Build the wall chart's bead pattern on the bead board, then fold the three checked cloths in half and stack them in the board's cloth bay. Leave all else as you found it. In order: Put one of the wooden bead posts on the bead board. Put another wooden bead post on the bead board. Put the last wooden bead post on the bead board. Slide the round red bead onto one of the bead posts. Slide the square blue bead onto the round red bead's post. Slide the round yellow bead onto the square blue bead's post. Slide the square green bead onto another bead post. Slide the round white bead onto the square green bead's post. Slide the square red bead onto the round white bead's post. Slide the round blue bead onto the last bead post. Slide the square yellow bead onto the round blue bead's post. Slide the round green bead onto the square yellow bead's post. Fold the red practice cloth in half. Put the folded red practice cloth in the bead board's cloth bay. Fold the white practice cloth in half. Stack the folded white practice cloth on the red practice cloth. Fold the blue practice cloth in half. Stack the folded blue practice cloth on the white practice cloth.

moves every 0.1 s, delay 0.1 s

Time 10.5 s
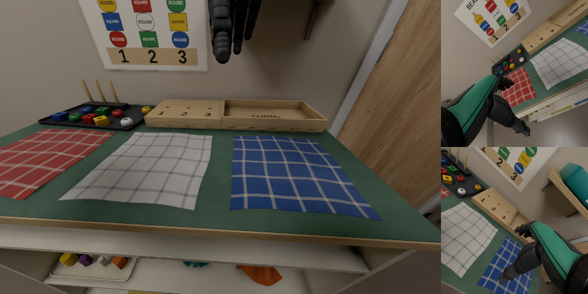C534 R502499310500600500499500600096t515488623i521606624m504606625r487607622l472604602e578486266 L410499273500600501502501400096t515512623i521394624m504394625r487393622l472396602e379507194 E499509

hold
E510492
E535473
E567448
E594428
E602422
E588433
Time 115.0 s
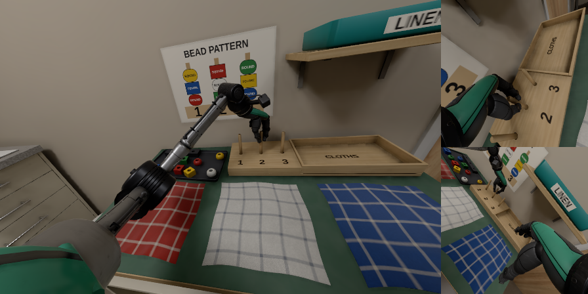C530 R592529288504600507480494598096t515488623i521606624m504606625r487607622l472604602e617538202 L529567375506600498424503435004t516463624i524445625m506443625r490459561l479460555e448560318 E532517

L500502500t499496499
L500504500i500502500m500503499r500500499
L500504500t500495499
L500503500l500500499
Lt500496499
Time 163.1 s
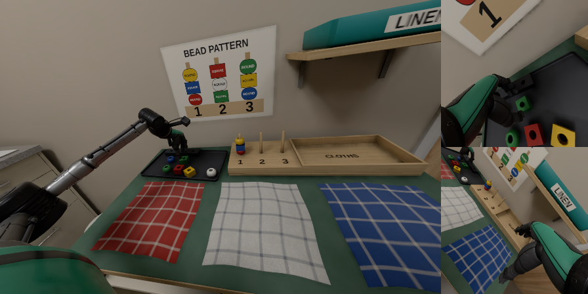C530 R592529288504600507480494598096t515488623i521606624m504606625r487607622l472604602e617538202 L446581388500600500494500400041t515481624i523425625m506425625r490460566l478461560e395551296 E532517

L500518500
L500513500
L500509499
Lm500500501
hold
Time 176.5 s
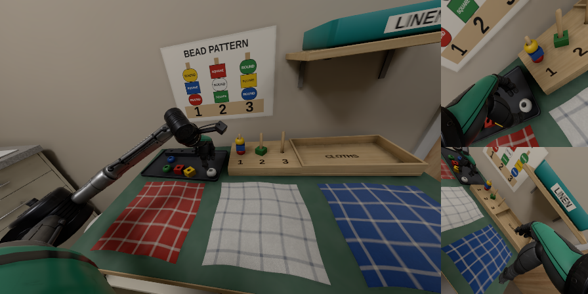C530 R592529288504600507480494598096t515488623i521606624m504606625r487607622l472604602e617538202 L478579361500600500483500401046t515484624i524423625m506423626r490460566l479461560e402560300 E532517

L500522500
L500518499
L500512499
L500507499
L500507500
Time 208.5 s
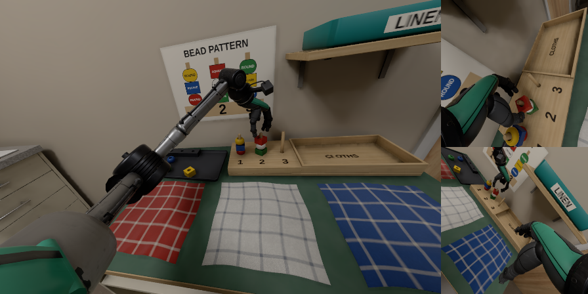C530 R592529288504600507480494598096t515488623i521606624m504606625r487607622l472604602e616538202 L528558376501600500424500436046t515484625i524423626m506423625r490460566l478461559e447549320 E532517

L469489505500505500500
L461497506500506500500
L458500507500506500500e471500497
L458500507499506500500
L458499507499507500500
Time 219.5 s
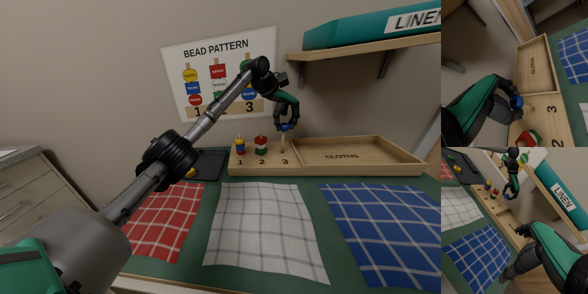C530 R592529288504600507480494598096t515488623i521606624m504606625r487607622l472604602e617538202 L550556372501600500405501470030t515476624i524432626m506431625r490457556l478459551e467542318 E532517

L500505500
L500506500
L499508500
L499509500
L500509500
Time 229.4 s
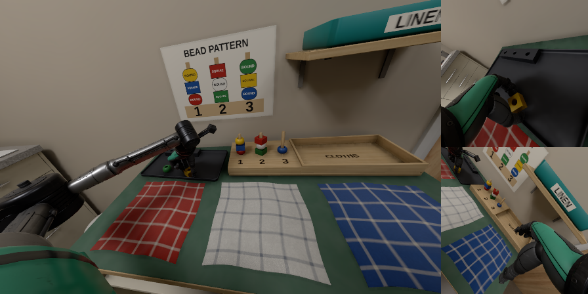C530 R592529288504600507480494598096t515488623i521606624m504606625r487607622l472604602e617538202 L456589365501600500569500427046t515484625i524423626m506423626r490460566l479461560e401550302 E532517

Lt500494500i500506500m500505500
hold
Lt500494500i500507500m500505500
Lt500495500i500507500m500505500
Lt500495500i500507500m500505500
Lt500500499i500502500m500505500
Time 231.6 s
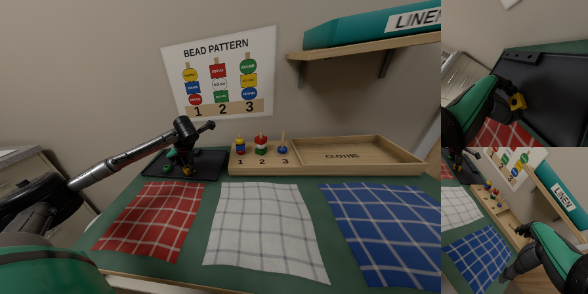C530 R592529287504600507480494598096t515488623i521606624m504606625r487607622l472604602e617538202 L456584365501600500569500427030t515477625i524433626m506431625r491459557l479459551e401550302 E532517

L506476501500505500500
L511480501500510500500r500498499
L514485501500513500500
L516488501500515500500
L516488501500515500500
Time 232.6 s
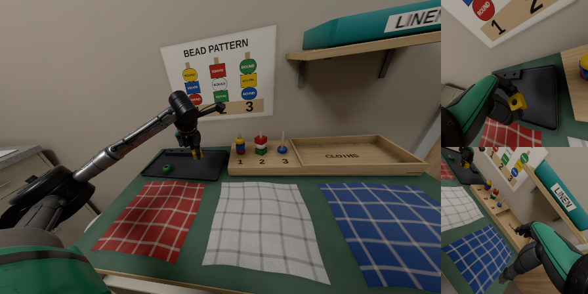C530 R592529288504600507480494598096t515488623i521606624m504606625r487607622l472604602e616538202 L468569366500600500537500407030t515477625i524433626m506431625r490457556l478458551e405549306 E532517

L516489501500514500500
L516489501500515500500
L516488501500515500500e505496504
L516488501500515499500
L516488501500514499500
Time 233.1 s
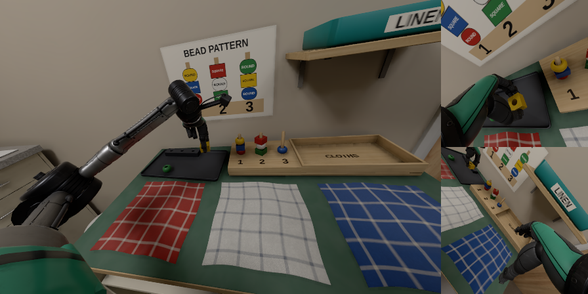C530 R592529288504600507480494598096t515488623i521606624m504606625r487607622l472604602e617538202 L477563367500600499508499400030t515477625i524433626m506431625r490457556l478458551e408548308 E532517

L517488501501514499500
L517488501501515500500
L516489501500515500500
L516489501500515500500
L518489502500515499500
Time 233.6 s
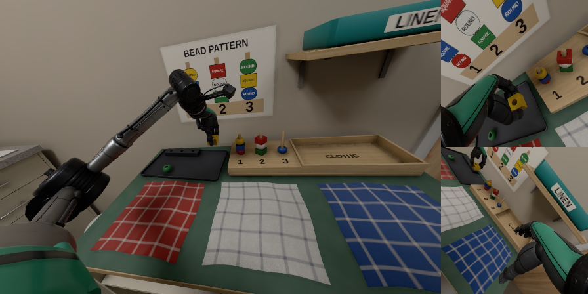C530 R592529287504600507480494598096t515488623i521606624m504606625r487607622l472604602e617538202 L486557368500600499482499402030t515477625i524433626m506431625r490457556l478458551e412548310 E532517

L520491502500515499500
L524494502500514500500
L527497502500514500500
L530499502500515500500
L532499502500515499500
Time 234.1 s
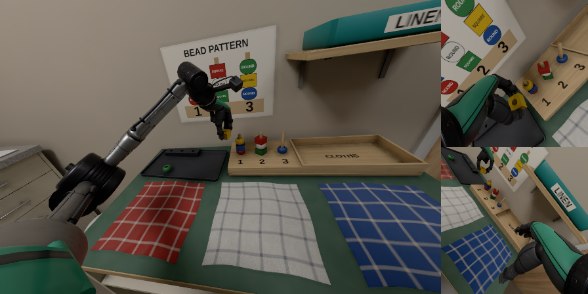C530 R592529288504600507480494598096t515488623i521606624m504606625r487607622l472604602e617538202 L497554369500600499458499409030t515477625i524433626m506431625r490457556l478458551e420548314 E532517

L532500502501515499500
L532500502501515500500
L532500502500515500500
L532499502500514499500
L532500502500514499500
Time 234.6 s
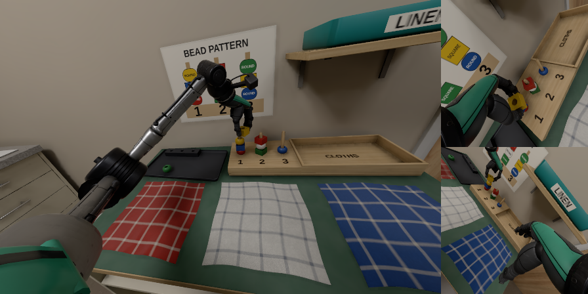C530 R592529288504600507480494598096t515488623i521606624m504606625r487607622l472604602e617538202 L512554370500600499437499422030t515477625i524433626m506431625r490457556l478458551e432549318 E532517

L531500503501515500500
L532500502501515500500
L532500502500515499500e526493502
L532499502500514499500
L531499502500514499500
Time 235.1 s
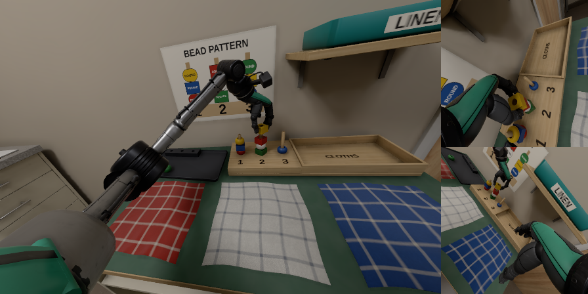C530 R592529288504600507480494598096t515488623i521606624m504606625r487607622l472604602e617538202 L529554372500600499419500441030t515477625i524433626m506432625r490457556l478458551e446547320 E532517

L531500502501514500500
L530500503501514500500
L526500502500512500500
L521500501500510499500
L515499501501507499500
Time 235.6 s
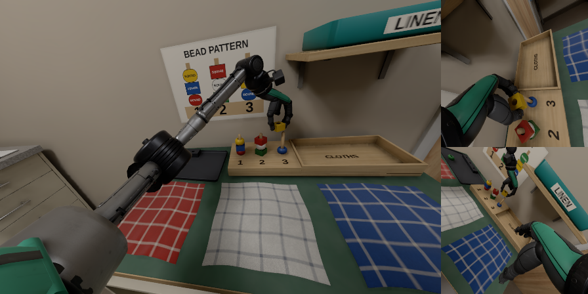C530 R592530288504600507480494598096t515488623i521606624m504606625r487607622l472604602e616538202 L545555373500600499407499464030t515477625i524433626m506432625r490457556l478458551e462542319 E532517

L510499501501505499500
L506499500
Lt503489498
hold
hold
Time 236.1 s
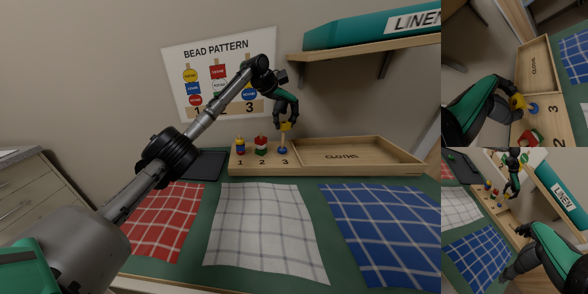C530 R592529288504600507480494598096t515488623i521606624m504606625r487607622l472604602e617538202 L549555373501600500405500470030t516477625i524433626m506432625r490457556l478458551e468540318 E532517

L500501498
L501502497
L501503498
L500503499
L500504500
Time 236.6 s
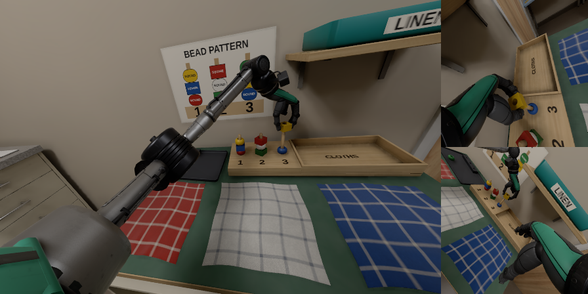C530 R592529288504600507480494598096t515488623i521606624m504606625r487607622l472604602e617538202 L550556373501600500405501470030t516477625i524433626m506432625r490457556l478458551e467541318 E532517

L500505500t500489498
L500506500
L499506500
L499506500
L500507500
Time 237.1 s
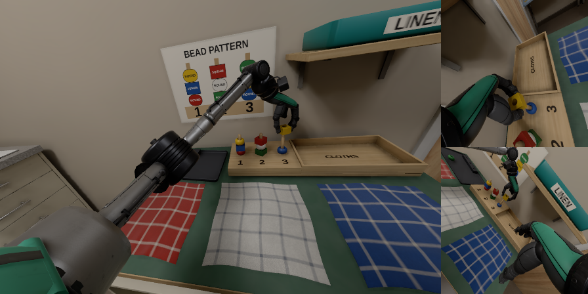C530 R592529288504600507480494598096t515488623i521606624m504606625r487607622l472604602e617538202 L550559373501600500405501470030t515477625i524433626m506432625r490457556l478458551e467543318 E532517

L500508499
L500509499
L499511500
L500513500
L500515500
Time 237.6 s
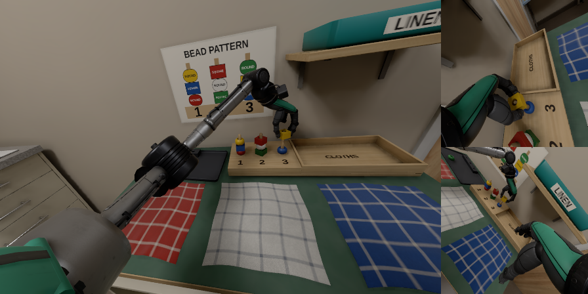C530 R592529288504600507480494598096t515488623i521606624m504606625r487607622l472604602e617538202 L549564373501600500405500470030t515477625i524433626m506432625r490457556l478458551e466545319 E532517

L500515500
L500515499
L500514499
L500512500
L499510500
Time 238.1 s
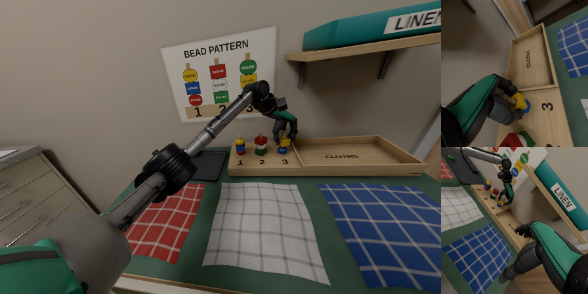C530 R592529288504600507480494598096t515488623i521606624m504606625r487607622l472604602e617538202 L550571373501600500405501470030t515477625i524433626m506432625r490457556l478458551e464550318 E532517

L499506500
hold
hold
L500499499
Lt501492499i499505499m500503499
Lt500497500i500502500m500501500
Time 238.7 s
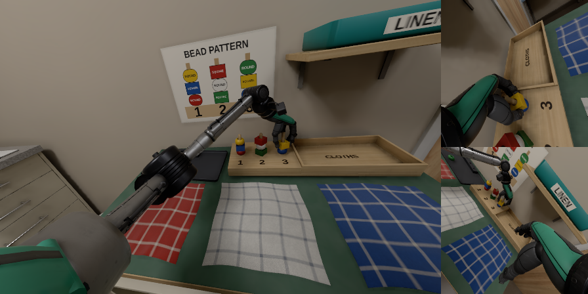C530 R592529288504600507480494598096t515488623i521606624m504606625r487607622l472604602e617538202 L550574373501600500405501470030t515477625i524433626m506432625r490457556l478458551e464551318 E532517

Lt500501500i500499500m500499500
Lt500501500i500499500m500498500
Lt500502500i500498500m500498500
Lt500502500i500497500m500497500
Lt500505500i500493500m500495500r500501501l500501501
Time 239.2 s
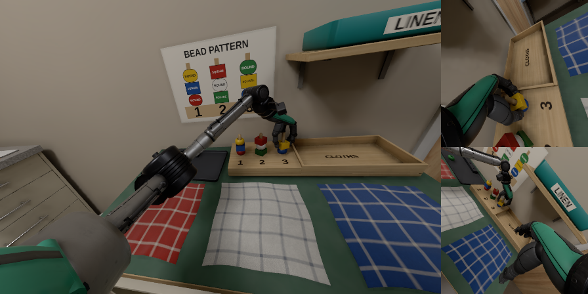C530 R592529288504600507480494598096t515488623i521606624m504606625r487607622l472604602e617538202 L550574373501600500405501470034t515479625i524431626m506430626r490457556l478458551e464551318 E532517

Lt500505499i500491499m500493499r500501502
Lt500503499i499494499r500502506l500502505
Lm500497500r500501504
Lr500503504l501502504
Lr500502503l501501503
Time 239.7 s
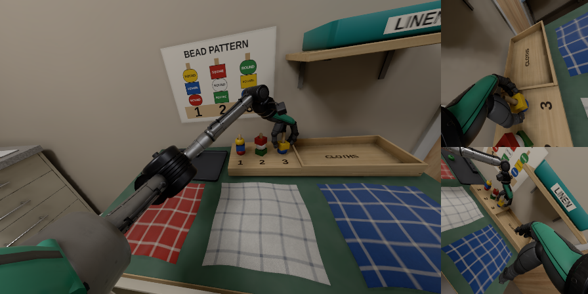C530 R592529288504600507480494598096t515488623i521606624m504606625r487607622l472604602e617538202 L550574373501600500405501470046t515484624i524423625m506423625r490459561l478460555e464551318 E532517

Lr500501503
Lr500500502
Ll500500502
Lr500499502
hold
L500499500
L500495500
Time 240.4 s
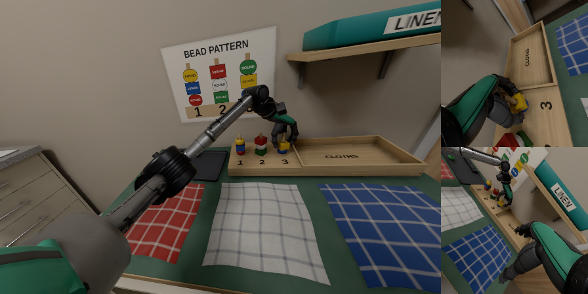C530 R592529288504600507480494598096t515488623i521606624m504606625r487607622l472604602e617538202 L550574373501600500405501470047t515484624i523422625m506422625r490460566l479461559e464551318 E532517

L500489500
L500482500
L500476500
L499469500
L497465499e503478502
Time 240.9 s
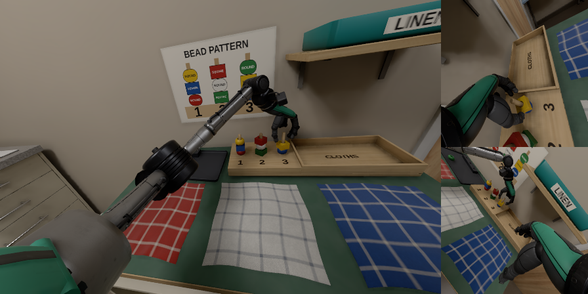C530 R592529288504600507480494598096t515488623i521606624m504606625r487607622l472604602e617538202 L550566373501600500405501469047t515484624i523422625m506422625r490460566l479461559e465548318 E532517

L489470500
L478479501
L468489501500499500500
L461496501
L458500501499499500500
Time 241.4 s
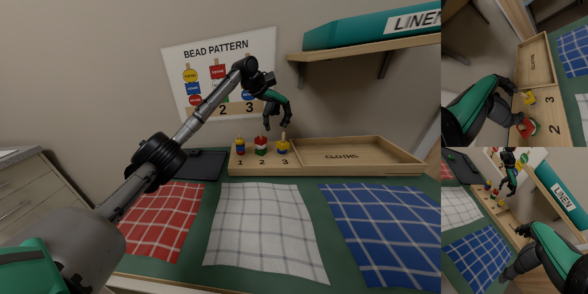C530 R592529288504600507480494598096t515488623i521606624m504606625r487607622l472604602e616538202 L540555373501600500405501469047t515484624i523422625m506422625r490460566l479461559e460543320 E532517

L458500501
L458499501499499500500
L458500500
L458500500500499501500
L458500501500499501500
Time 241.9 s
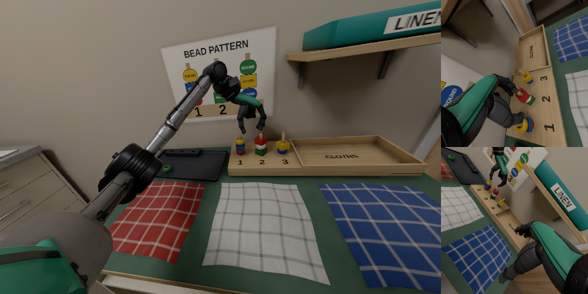C530 R592529288504600507480494598096t515488623i521606624m504606625r487607622l472604602e617538202 L518555373501600500405501467047t515484624i523422625m506422625r490460566l479461559e442548320 E532517

L458500501499498500500
L458500501e467500493
L458501501
L459502501500499501500
L459504500
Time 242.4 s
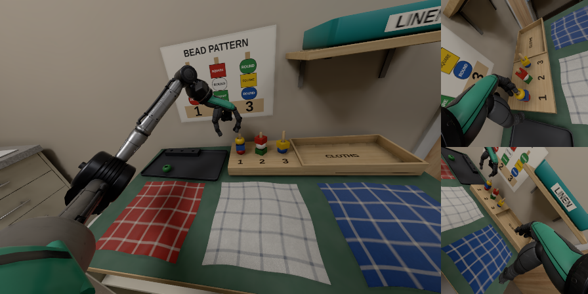C530 R592529287504600507480494598096t515488623i521606624m504606625r487607622l472604602e617538202 L497555374501600500406501465047t515484624i523422625m506422625r490460566l479461559e426549316 E532517

L459508500500499500500
L460511501499499500500
L460512501499499500500
L460513501
L460513500500499500500
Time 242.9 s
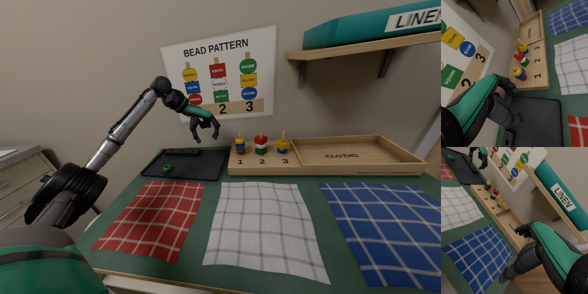C530 R592529288504600507480494598096t515488623i521606624m504606625r487607622l472604602e617538202 L476559374501600500407501464047t515484624i523422625m506422625r490460566l479461559e411550309 E532517

L460513500
L460512500
L460512501500499500500
L460513501
L460513501
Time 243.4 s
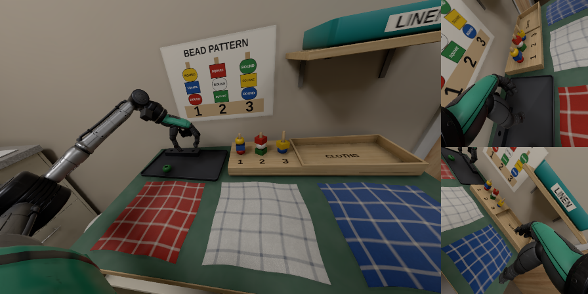C530 R592529287504600507480494598096t515488623i521606624m504606625r487607622l472604602e617538202 L458565374501600500407501462047t515484624i523422625m506422625r490460566l479461559e397546299 E532517

L460513500499499500500
L461512500
L462512500500499500500
L467511500
L473509500
